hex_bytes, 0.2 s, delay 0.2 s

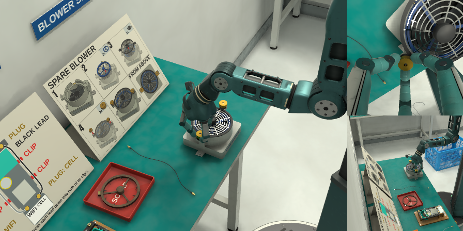R 13 986 912, 0 100 0, 98 0 -21, 21, tips 0 -18 152, 17 10 153, -16 9 153. Camera 1076, -5 70 71, 100 7 0

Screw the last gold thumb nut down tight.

800800800800800800D1C8007E67F98228197FB7EE80B7F8
